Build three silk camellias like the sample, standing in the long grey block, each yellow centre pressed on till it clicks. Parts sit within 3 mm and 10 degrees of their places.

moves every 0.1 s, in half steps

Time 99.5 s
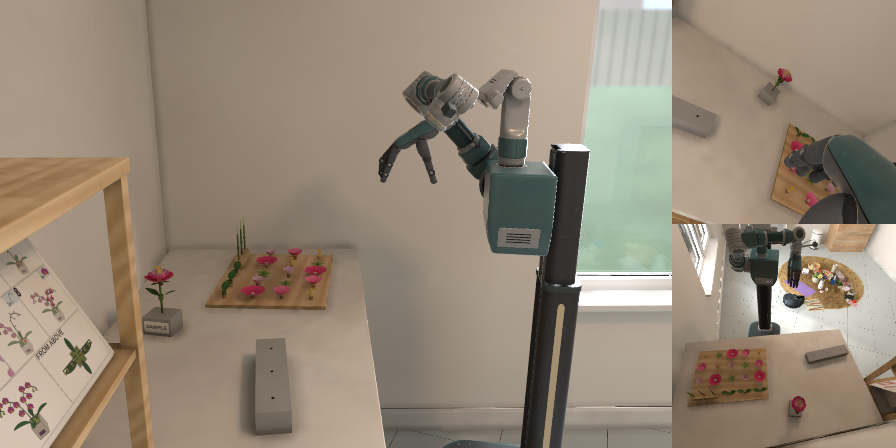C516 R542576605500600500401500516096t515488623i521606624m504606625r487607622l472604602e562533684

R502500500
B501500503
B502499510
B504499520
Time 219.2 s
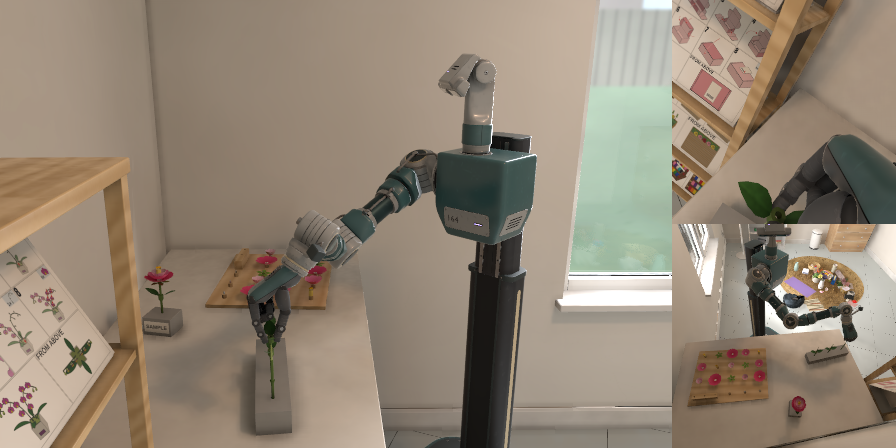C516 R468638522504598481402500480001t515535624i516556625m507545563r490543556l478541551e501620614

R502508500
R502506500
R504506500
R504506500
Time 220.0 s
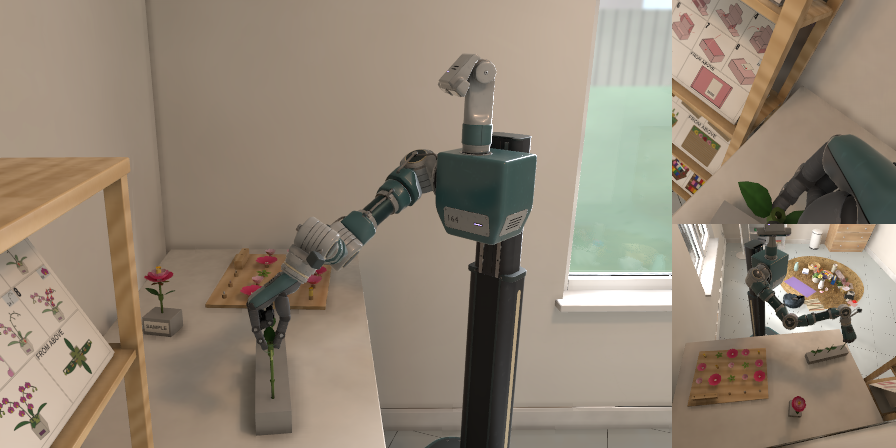C516 R468641522504598481402500480001t515535624i516556625m507545563r490543556l478541551e502622615

R504510500
R502512500
R502510500
R502510500
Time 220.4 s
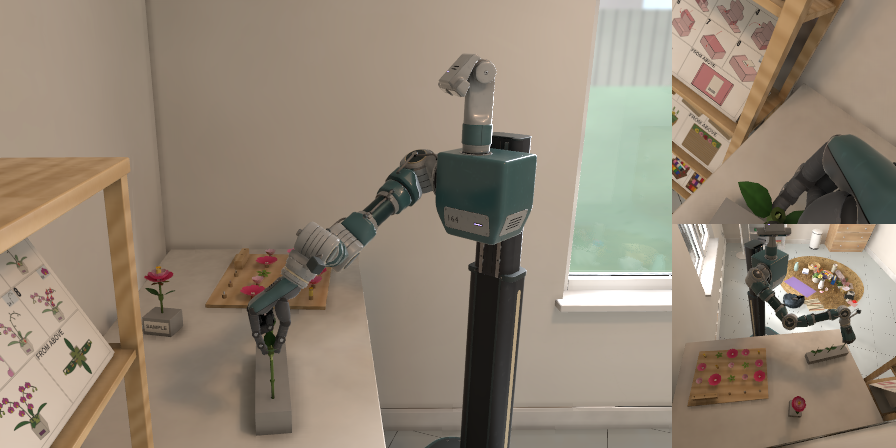C516 R468644521504598481402500480001t515535624i516556625m507545563r490543556l478541551e502623615

R504510500
R504510502
R504508500
R502510500
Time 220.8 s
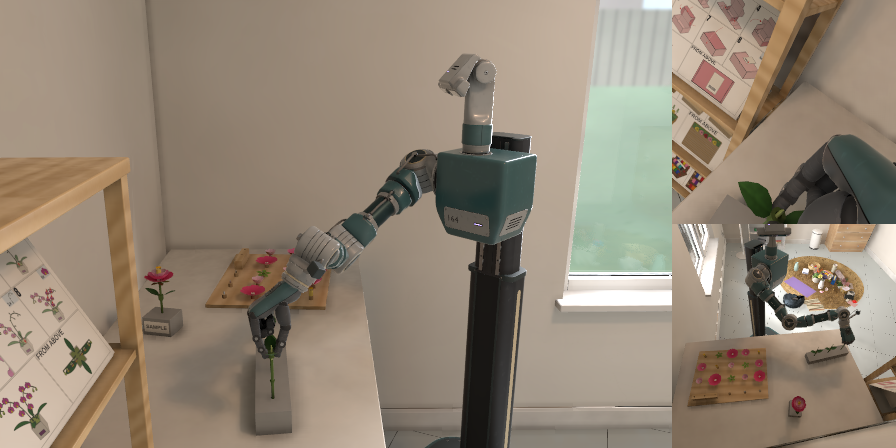C516 R468646522504598481402500480001t515535624i516556625m507545563r490543556l478541551e503624616

R502510500
R502508500
R504506500
R504506500
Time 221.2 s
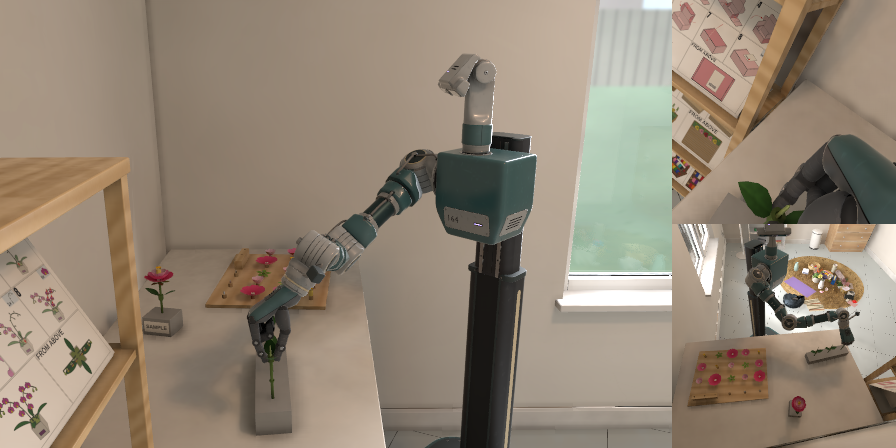C516 R468648522504598481402500480001t515535624i516556625m507545563r490543556l478541551e503625616

R504506500
R502508500
R502510500
R504510500
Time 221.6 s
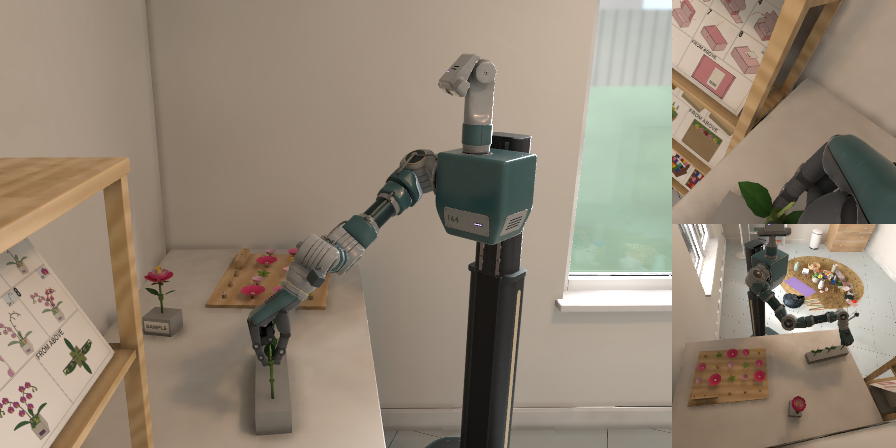C516 R468650522504598481402500480001t515535624i516556625m507545563r490543556l478541551e503626616

R504510500
R504510500
R504510500
R502510500
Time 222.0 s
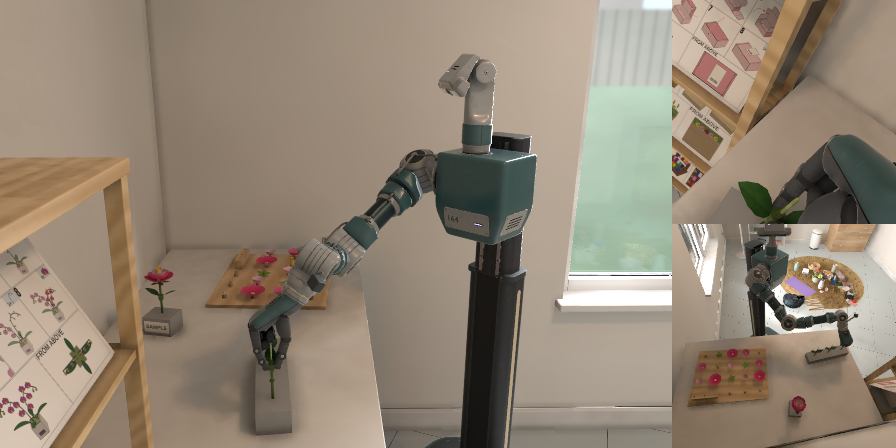C516 R468653522504598481402500480001t515535624i516556625m507545563r490543556l478541551e504627617

R502510500
R502510500
R504510500
R504510502
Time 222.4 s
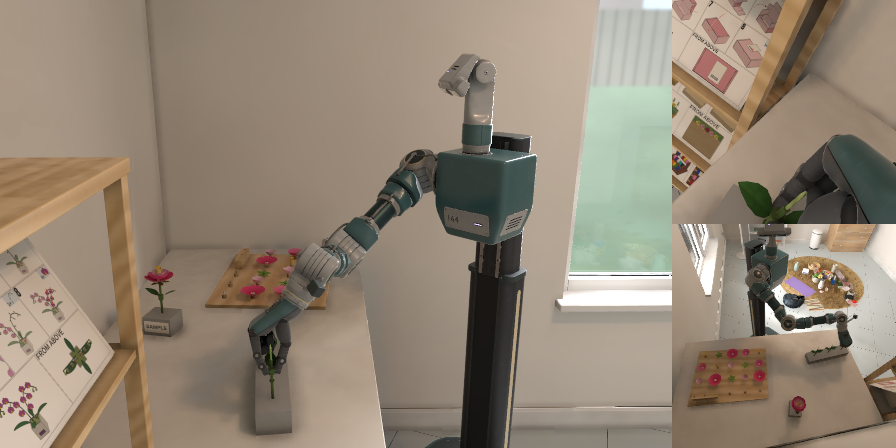C516 R468655522504598481402500480001t515535624i516556625m507545563r490543556l478541551e504628617

R502510502
R502510500
R502510500
R504510500
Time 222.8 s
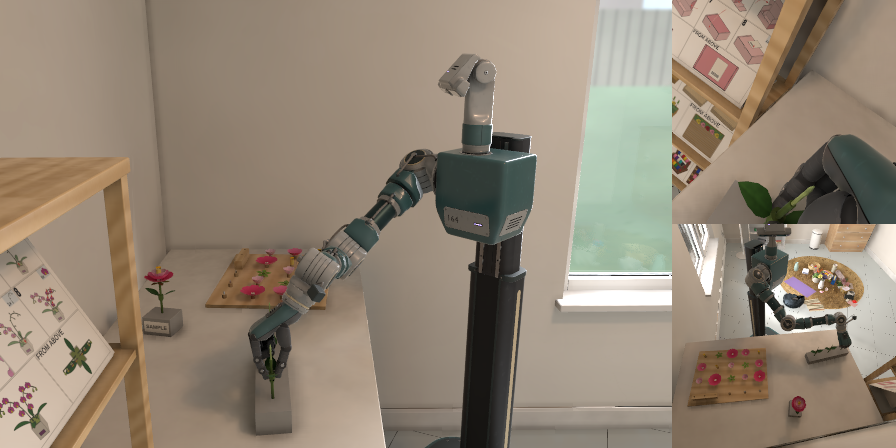C516 R468658522504598481402500480001t515535624i516556625m507545563r490543556l478541551e505629617

R502508500t503512496i502490496
hold
hold
hold
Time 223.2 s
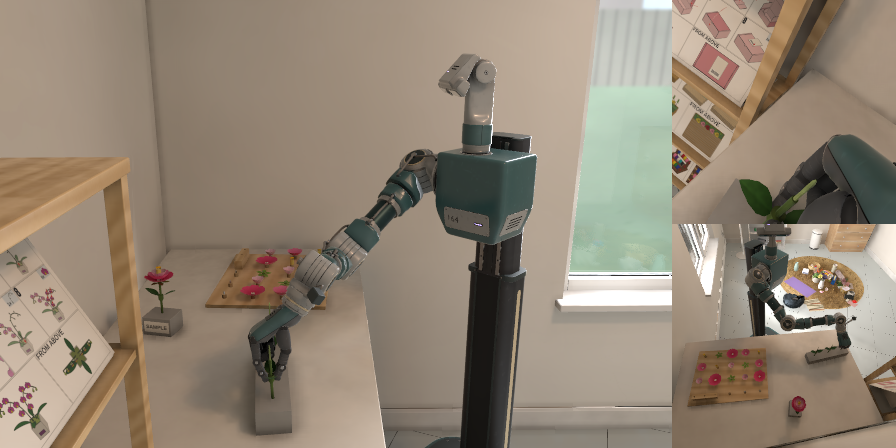C516 R468659522504598481402500480000t516536624i516557625m507545563r490543556l478541551e505629617

Rt501509497i501491497
Rt500503499i500496499
Rt500499500i500501500
Rt500499500i500501500
Rt500498500i500502500
Rt501498500i500502500
Rt501495500i500506500m500500501r500499501l500500501
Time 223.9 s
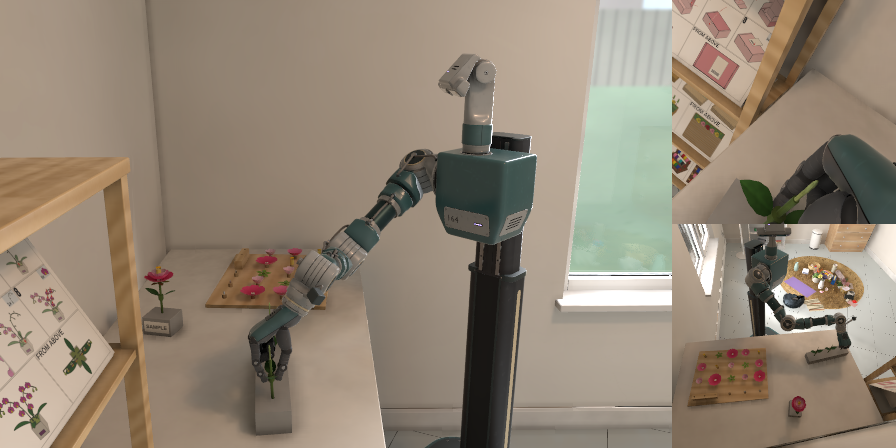C516 R468659522504598481402500480004t515533624i516560626m507545563r490543556l478541551e505629617

Rt500495500i499507500m500498504r500498504l501499504
Ri499505500m500499507r500499503l500499503
Rm500500504r500498506l501498505
R504496500m499500503r500500504l500500503
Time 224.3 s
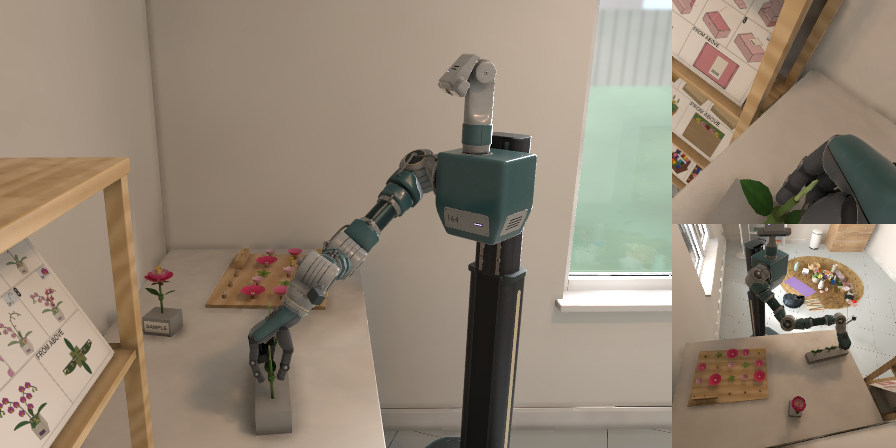C516 R468659522504598481402500480012t516528624i515566626m507544569r490541560l478540555e505629617

R504486500m499500502r500500504l500501503
R502470500r500500502l500500502
R502450502m500500502r500500502
R502436502m500500502r500500502e485470491
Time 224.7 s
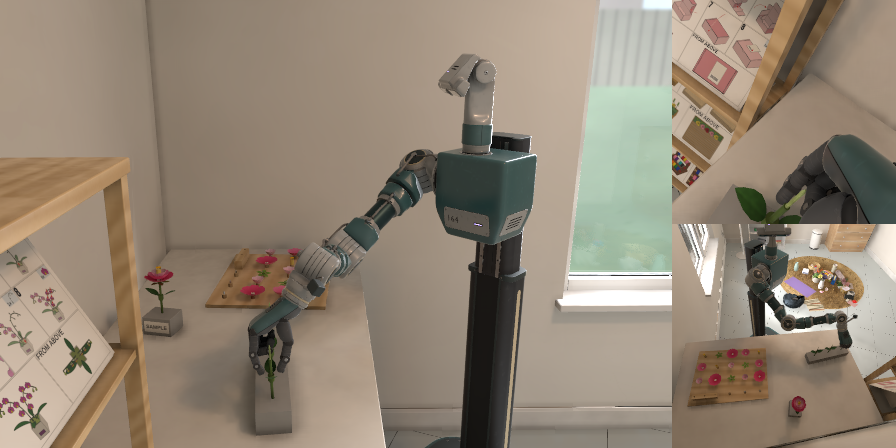C516 R468653522504598481402500480012t515528624i515566626m506543571r490541564l478540558e504627617

R502428500m500500502r500500502l501500501
R504430500m500500502l501500501
R504444498m500500502r500499501
R504460498l500499501
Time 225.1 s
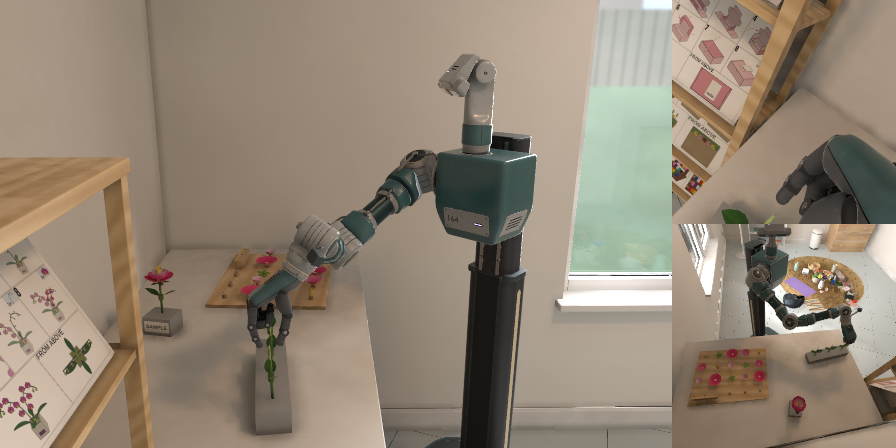C516 R468639522504598481402500480012t515528624i515566626m506543573r490541566l479540559e501621614

R504480500
hold
hold
hold
Rt499496501i499505501
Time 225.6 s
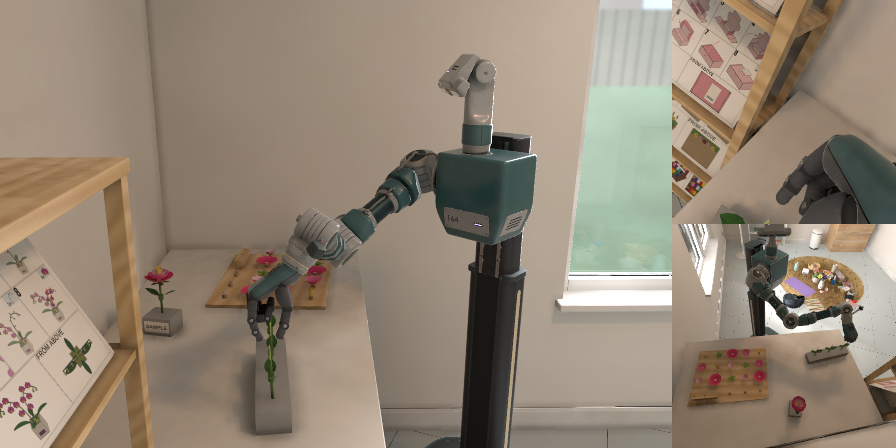C516 R468636522504598481402500480012t515528624i515566626m506543574r490540566l478539560e501619614

Rt499485503i499517502
Rt499471501i499530500
Rt500468499i500531498
Rt501474496i501522496
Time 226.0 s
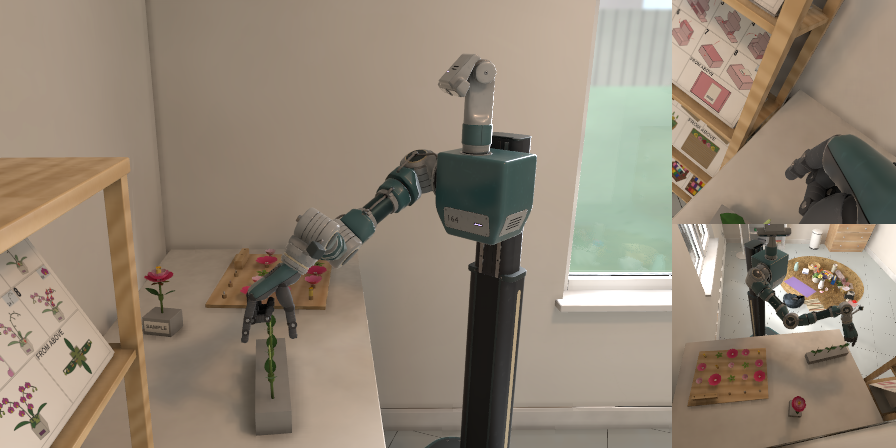C516 R468636522504598481402500480059t515497625i514599626m506543574r490540566l478539560e501620614

hold
hold
hold
hold
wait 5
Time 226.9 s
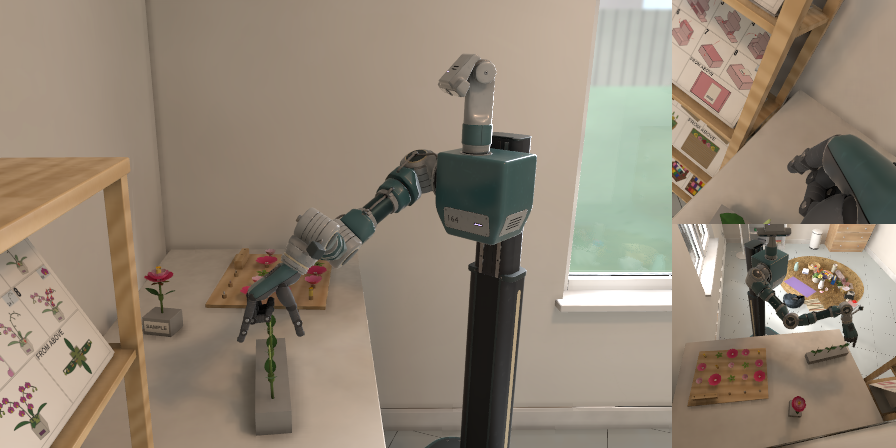C516 R468636522504598481402500480070t515488623i515603625m506543574r490540566l478539560e501620614

R504494518t500508502i500498501
R506490541500498500500t500514502i500492501
R508494569502496500500t500516500i500488501e473524556
R510498589502494500500t500513495i500489497e457520580
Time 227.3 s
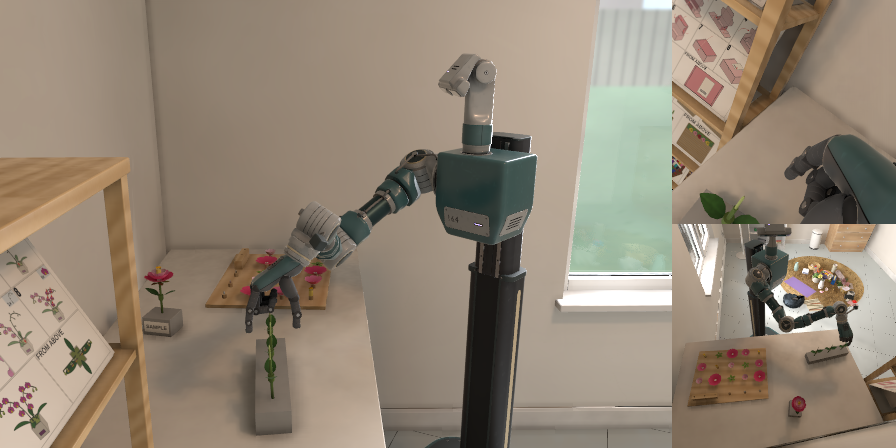C516 R469635533504598481402500478050t515503624i515592626m506543574r490540566l478539560e498623621

R511500601502492500500t500511488i500490491e457522595
R510502607502490500500t500511484i500490485e467526595
R512502608502490500500t501509487i501490485
R512502608504490500500t501511493i501490491
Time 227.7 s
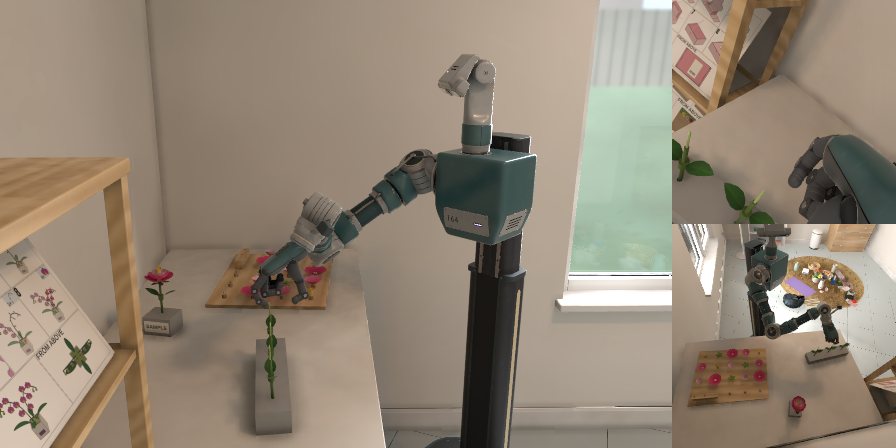C516 R470635556504598482404499472029t516516608i516578609m506543574r490540566l478539560e490629642

R513504606504488500500t501510497i501490496
R513508606504488500500t501511499i501490499
R512510608502488500500i501495500
R513510606502486500500i501495500
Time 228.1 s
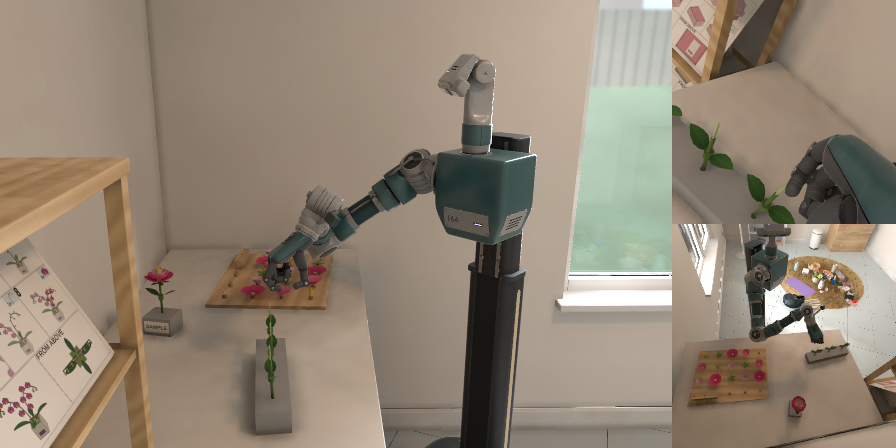C516 R472637579505599484407499464012t517528606i517568608m506543574r490540566l478539560e489632665

R513514606504486500500t499494500i500498500r500500499l501500499e505488625
R511516605504488500500t499495500i500498500r500500499l501500500
R511518605502488500500t500501500i500499500r501500500
R511518601502486500500t501503500r500500501e534462636
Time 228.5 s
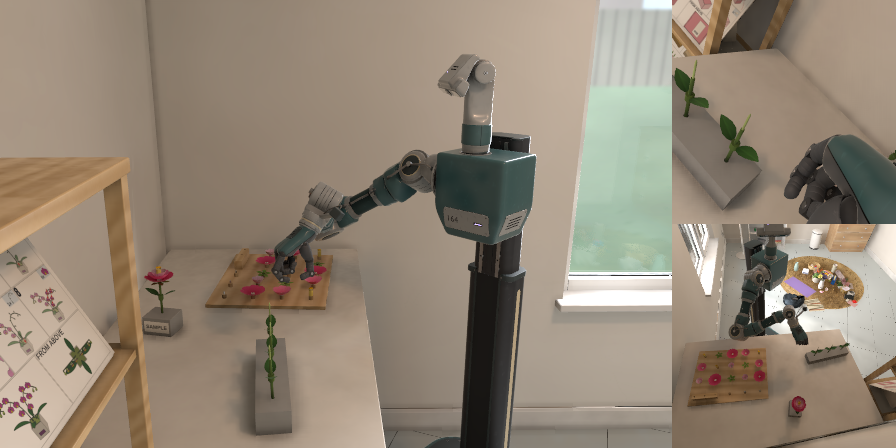C516 R474641602506599486411498455013t517526607i517566608m506543574r490540566l479539560e492628693

R510516587504488500500t501504500e536456618
R510512571504490500500t500501499i500497499r500500499l500500499e533446601
R510512563502490500500t500501500i500499500r500500499l500501500e536438594
R511512561502490500500t500501500i500498500e549464581
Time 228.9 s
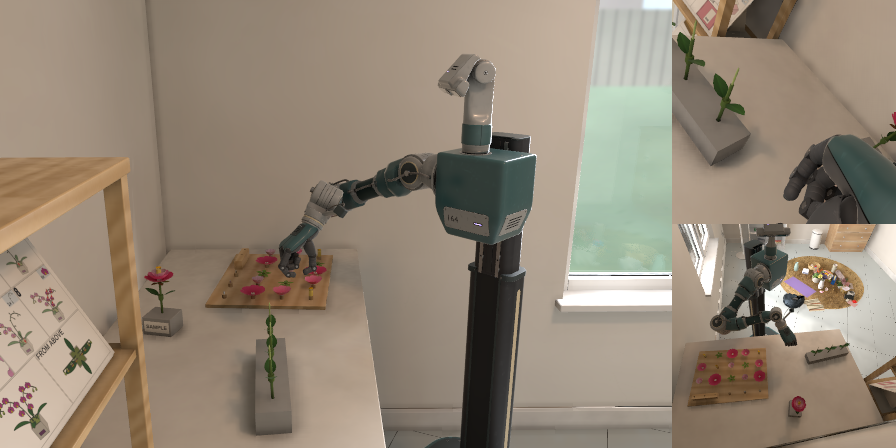C516 R475644619506599488415499448010t517528606i518564608m506543574r490540566l479539559e499617716

R509510559502490500500i500501500e563512558
R509510559502490500500i500501500e576544545
R507514573502490502500l500499500
R508516589502488502500
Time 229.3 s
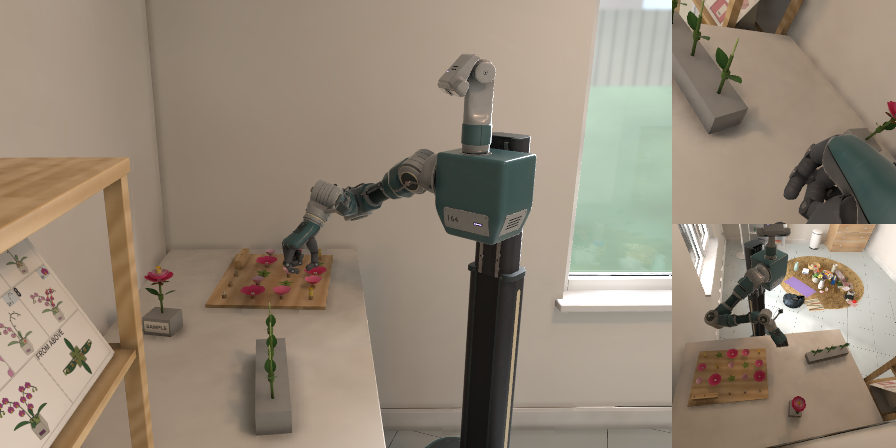C516 R477647634506599489419499441010t517529606i518565608m506543574r490540566l479539560e516623727

R509518601502488502500
R509518605502486502500
R509518605504486502500
R509518601504486502500
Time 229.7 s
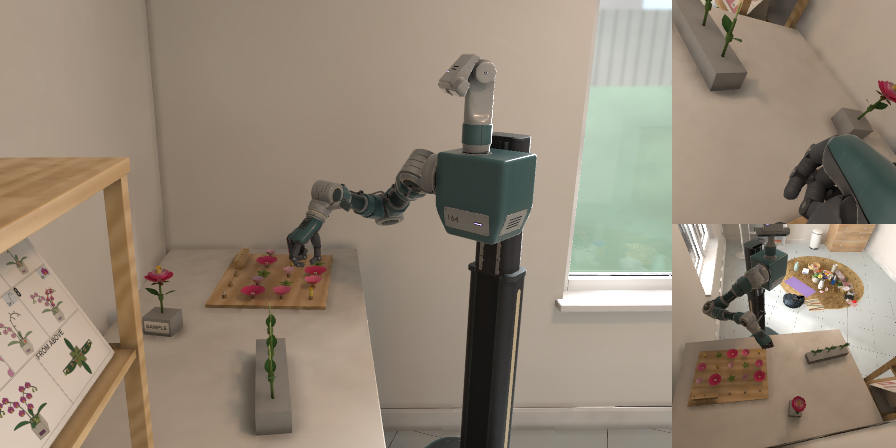C516 R478651658506599491425498433010t517529606i518565608m506543574r490540566l479539560e542629736

R507520601504486502500
R507520603504488502500e581512497
R507520603504488500500e569520490
R507520601502486500500e553516489
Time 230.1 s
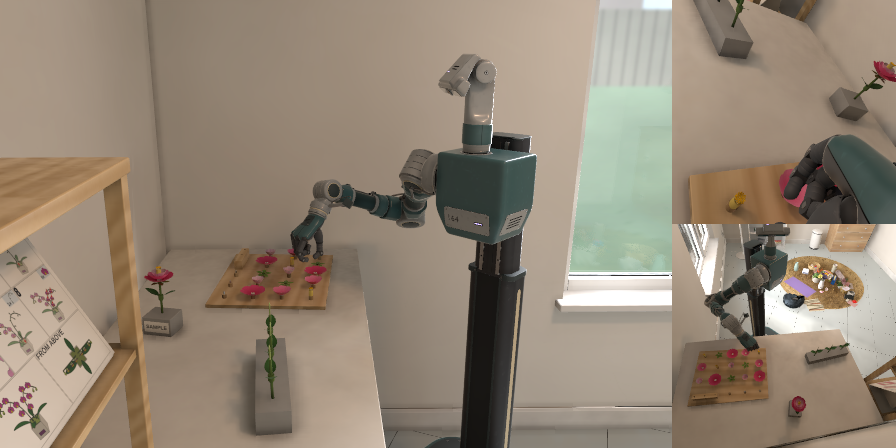C516 R480656681506600493432499427010t517529606i518565608m506543574r490540566l479539560e561632736

R507520601502486502500e540520483
R507520603504488502500e531514487
R507520603504490500500
R507520601504490500500
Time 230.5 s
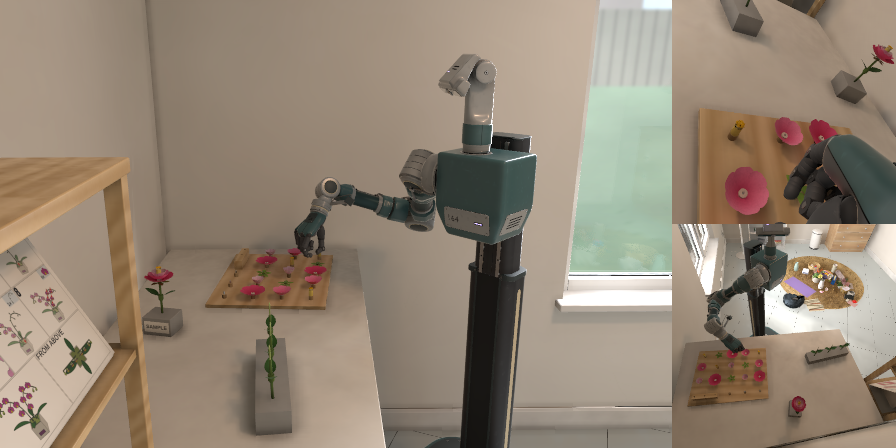C516 R482660704505600495438499421010t517529606i518565608m506543574r490540566l479539560e569634734

R505518603504490500500e502504498
R505518603502492500500e491512493
R505520597502492500500e490500501
R506524593504492500500
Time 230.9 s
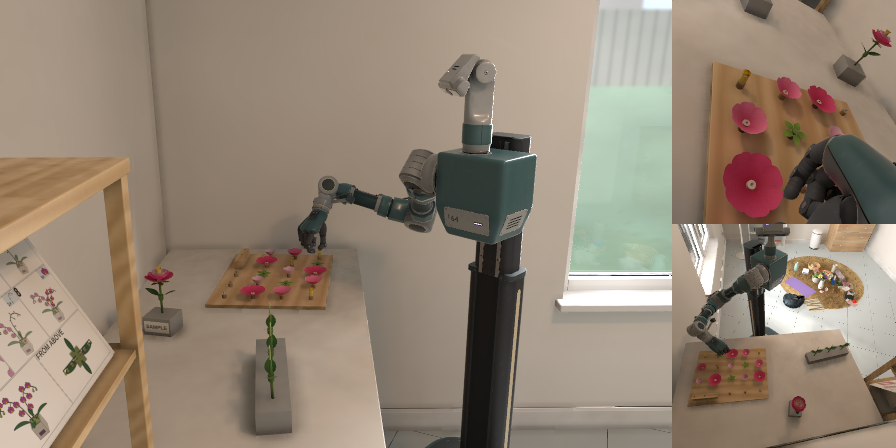C516 R484665727505600496444499417010t517529606i518565608m506543574r490540566l479539560e569634734

R504528569
R503534536
R501528512
hold
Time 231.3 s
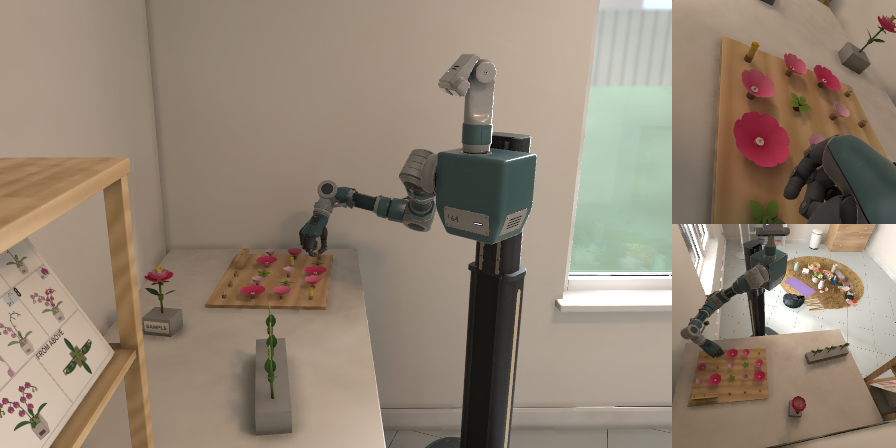C516 R484671735505600497445500417010t517529606i518565608m506543574r490540566l479539560e568634734

hold
hold
R500500496500500500500
hold
R496500496
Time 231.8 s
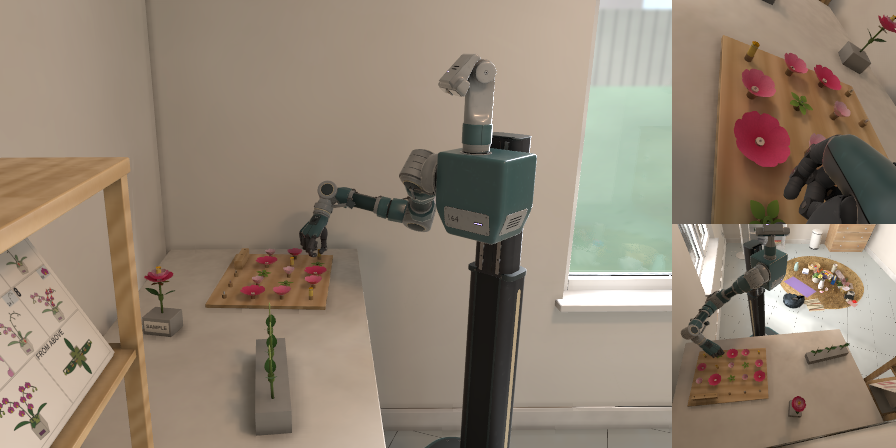C516 R484671734505600497445500417010t517529606i518565608m506543574r490540566l479539560e568634734

R495498493
hold
hold
R500500498
hold
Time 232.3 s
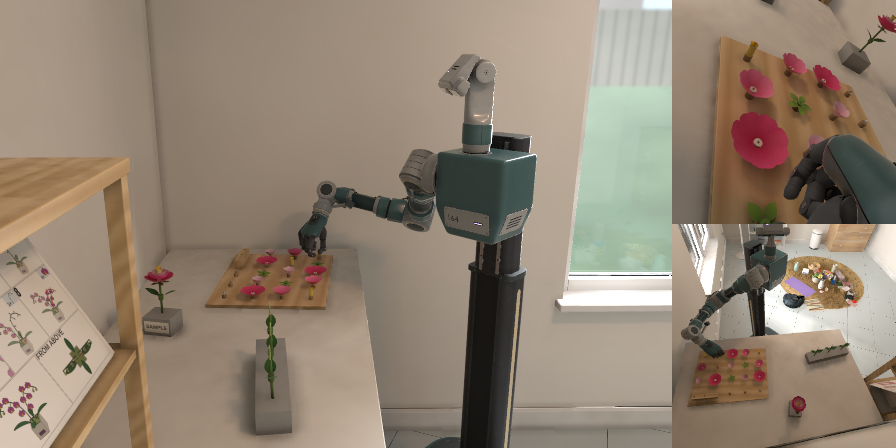C516 R484671734505600497445500417010t517529606i518565608m506543574r490540566l479539560e568634734

R500506498502500500500
R502516498506502501500
R502524498510502501500
R502526500
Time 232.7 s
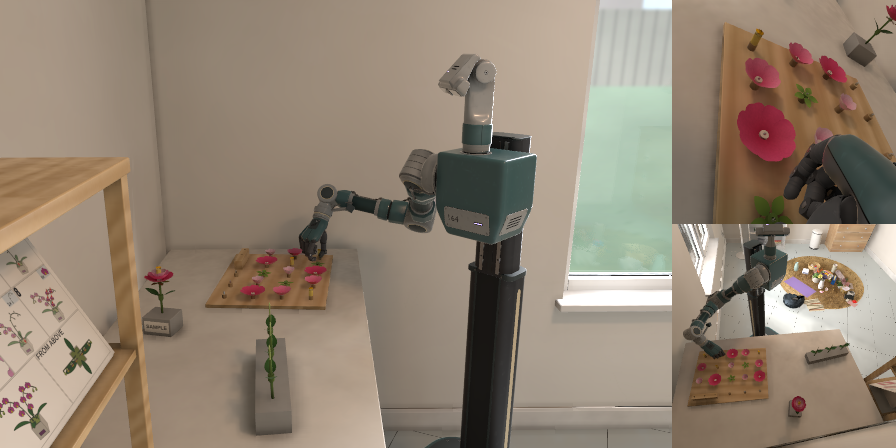C516 R484675734505600501444504417010t517529606i518565608m506543574r490540566l479539560e569635733

R502524500504500500500
R502518498
R500510498
hold
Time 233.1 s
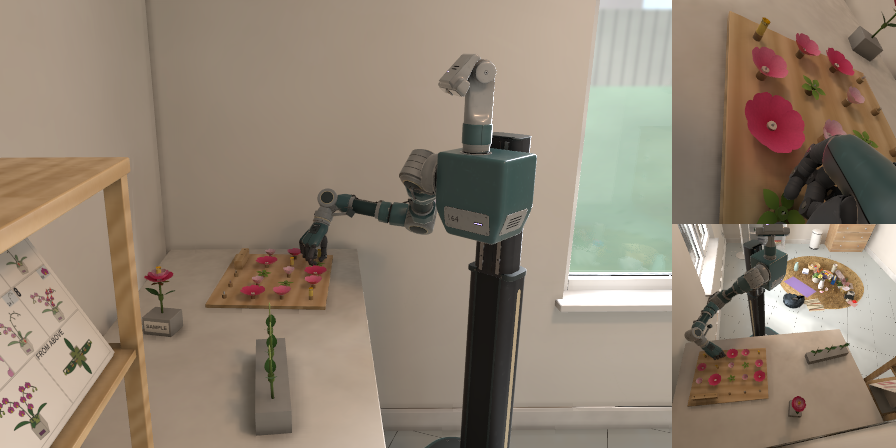C516 R484678735505600502444504417010t517529606i518565608m506543574r490540566l479539560e569636733

hold
hold
hold
hold
R500498498
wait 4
R500500498
R500502498
hold
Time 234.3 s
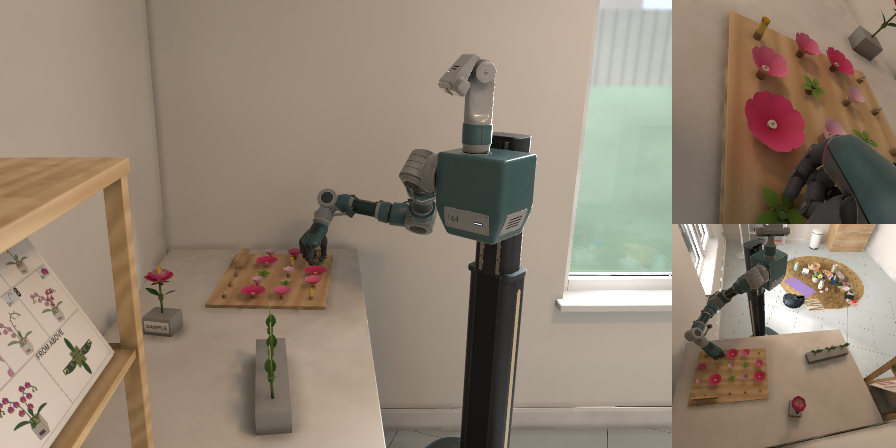C516 R484679735505600502444504417010t517529606i518565608m506543574r490540566l479539560e569636733

R500502496
R500502496
hold
hold
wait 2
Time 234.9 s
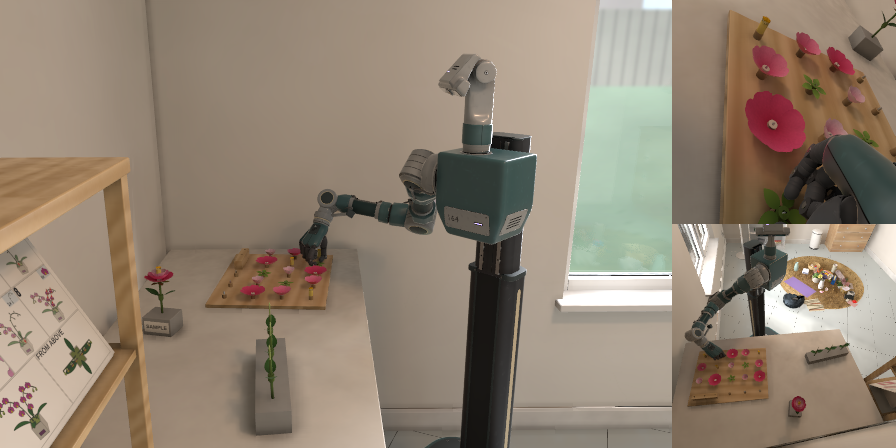C516 R484679735505600502444504417010t517529606i518565607m506543574r490540566l479539560e569636732

Rt500503500i500498500
Rt500505500i500496500
hold
Ri500496501
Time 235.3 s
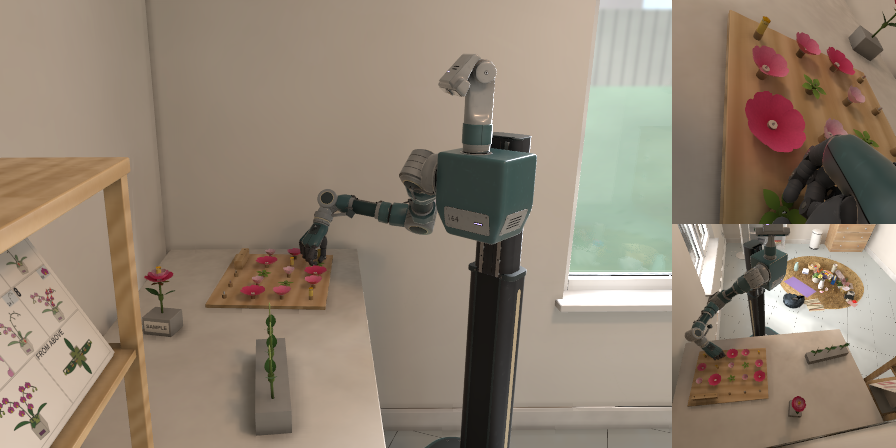C516 R484679735505600502444504417004t517533606i518562607m506543574r490540566l479539560e569636732

R500502498i500496501
Rt500501500i500496500
Rt500502500i500495500
R500500498t500503500i500495500
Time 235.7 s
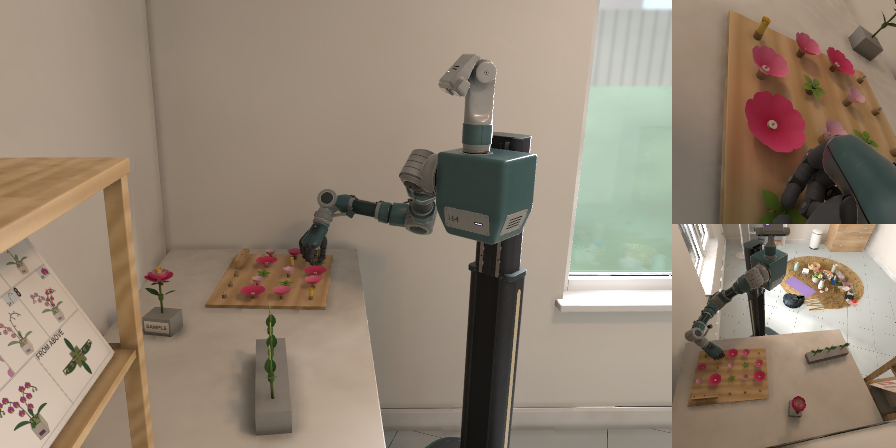C516 R484679735505600502444504417000t517535606i518557607m506543574r490540566l479539560e569636732

Ri500498501
R502502500t500499500i500500501
Rt500500499i500498499l500500499
R502502498t501503498i501495497m500500497r500500497l501500497
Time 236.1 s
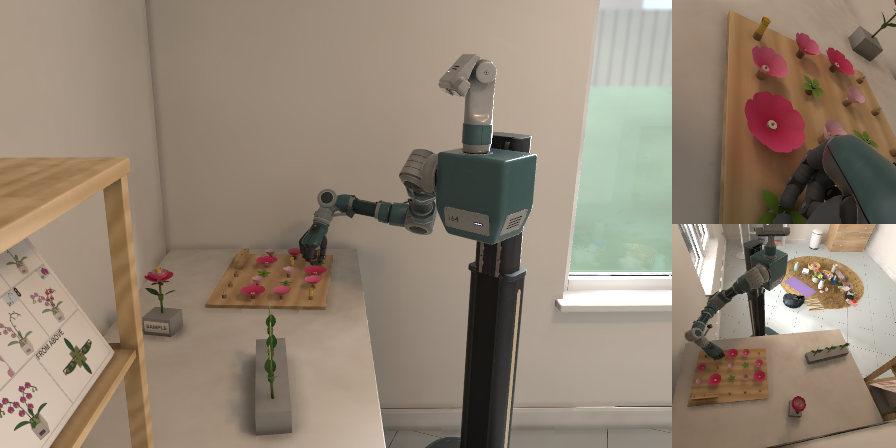C516 R484679735505600502444504417000t517536606i519556608m506543574r490540565l478539559e569636732

R500500498
Rt501504498i501494497m500500497r500500497l501501497
Rm500500497r500500497l501501497
R502500498m500500497
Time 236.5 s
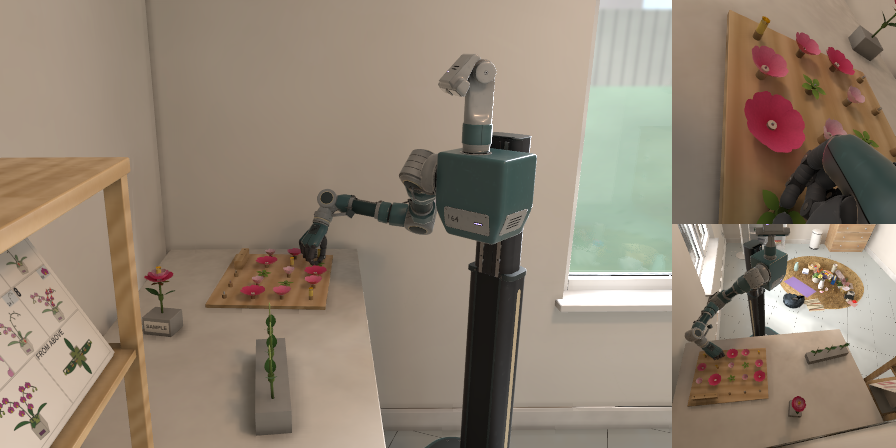C516 R484679735505600502444504417000t518536606i519556608m506543569r490540561l479540555e569636733

Rm500500497r500500497l500500498
Ri501495498m500500497r500501497l500500498
R500500498
R500496498t500504499m500500497r500501498l500501498
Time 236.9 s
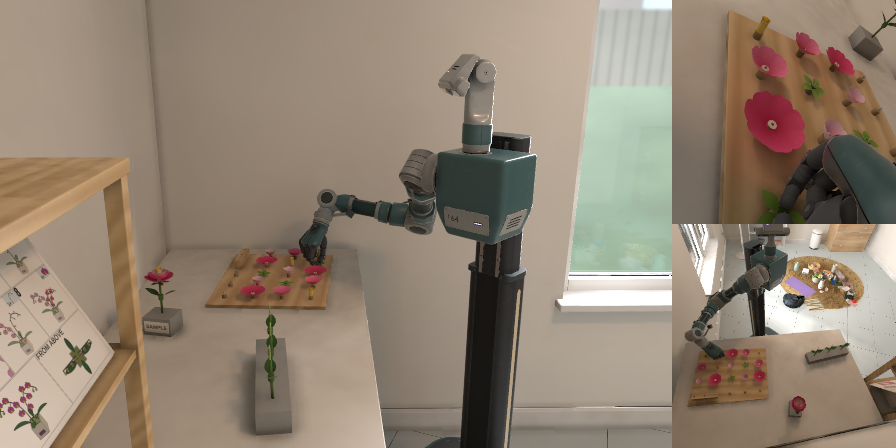C516 R484679735505600502444504417000t518536606i519556608m506543566r490541558l479540553e569636733

R500488496m500501498
R500476496m500501498r499501499
R501462492m500501499l500501499
R499452484t501504498i501496498r499502499
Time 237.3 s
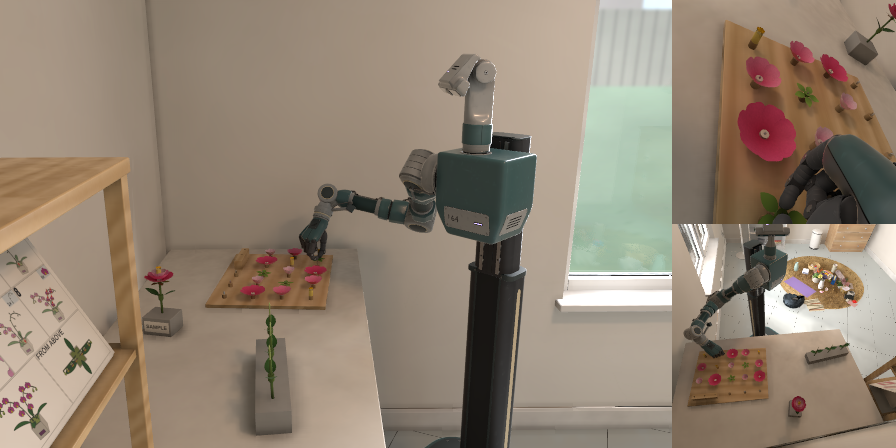C516 R484673734505600502444504417000t517535607i519555608m506544564r490541557l478541552e569634733

R495456449l500501500
R492466415r500501500
R489474397500498498500
R490478393
